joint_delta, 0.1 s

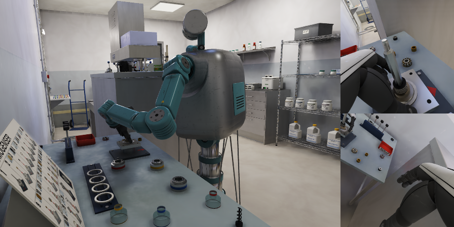R joints 67 69 -24 137 100 -89 21, 332 -228 348, 0 0 -100, 70 71 0, 96, tips 15 -12 123, 21 106 124, 4 106 125. L joints -22 45 24 119 88 -74 -18, 300 319 81, -23 -39 -89, -86 51 0, 51, tips 15 -2 124, 15 -91 126, 6 -44 73. Torso joints 364. Base. Camera -483 1093 393, 55 -82 -18, -83 -55 -3

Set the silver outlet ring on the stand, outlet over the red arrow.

Rt500500500i500500500m500500500 L500528547541532472556498t501498501i500501500m500500500
